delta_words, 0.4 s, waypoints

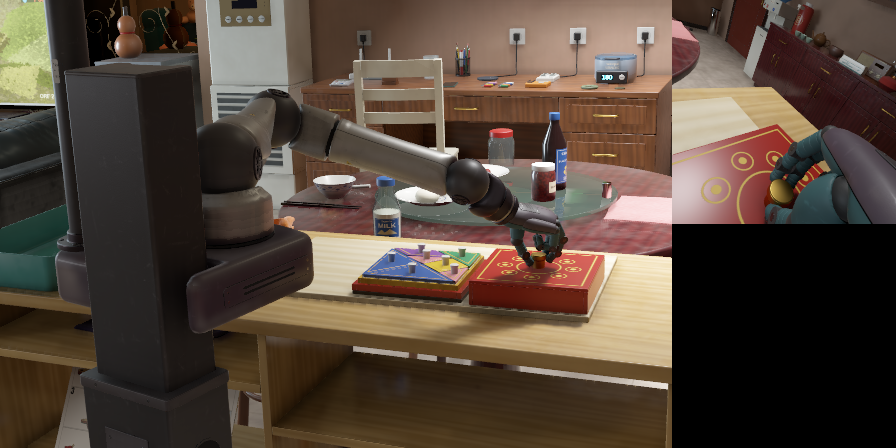R 343 560 1823, 17 94 29, 96 -22 16, 19, tips 15 29 124, 24 62 126, 6 63 125, -9 40 61, -21 40 55. Base. Camera 639, -1 26 97, 100 5 0

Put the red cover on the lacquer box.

R left 2 up 42 away 1 close 14t502514496i498492498m500494498r500501496l500501497 B500500500
